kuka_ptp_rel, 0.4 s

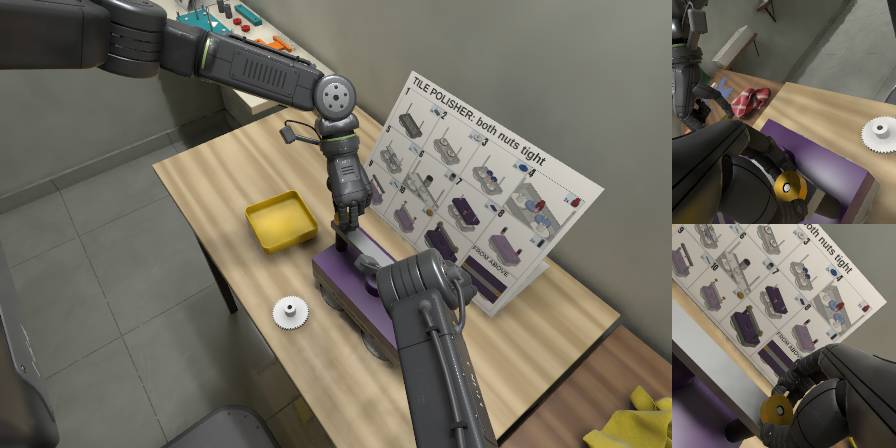R joints 35 33 -66 99 14 -65 58, 505 -99 169, -1 -1 -100, 99 13 -1, 21, tips 13 22 104, 20 56 105, 4 56 104, -8 34 54, -18 33 49. L joints 59 32 -85 67 108 -62 -87, 496 114 170, 0 1 -100, 32 95 1, 22, tips 13 -22 104, 19 -56 105, 5 -57 105, -8 -33 54, -18 -33 48. Torso joints 941. Base. Camera 213 -239 724, 38 49 -79, 80 -60 0

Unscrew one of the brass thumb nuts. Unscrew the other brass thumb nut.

R: PTP_REL {A1 14.38, A2 3.39, A3 -14.07, A4 -9.79, A5 45.34, A6 18.81, A7 -57.21}
R: GRIP(5.8)
R: SET_thumb({thumb_x -3.8, thumb_y -14.2, thumb_z 14.1})
R: SET_index({index_x 0.9, index_y 7.2, index_z 5.2})
R: SET_middle({middle_x 0.7, middle_y 7.3, middle_z 5.8})
R: SET_ring({ring_x 0.1, ring_y 0.0, ring_z -2.7})
R: SET_little({little_x -0.4, little_y 0.3, little_z -2.5})
L: PTP_REL {A1 -0.35, A2 7.88, A3 -5.99, A4 17.78, A5 -37.39, A6 21.48, A7 67.03}
L: GRIP(6.6)
L: SET_thumb({thumb_x -3.7, thumb_y 20.7, thumb_z 15.6})
L: SET_index({index_x 1.7, index_y -11.1, index_z 5.6})
L: SET_middle({middle_x 0.7, middle_y -9.5, middle_z 6.3})
L: SET_ring({ring_x 0.1, ring_y 0.1, ring_z -2.8})
L: SET_little({little_x -0.4, little_y -0.3, little_z -2.6})
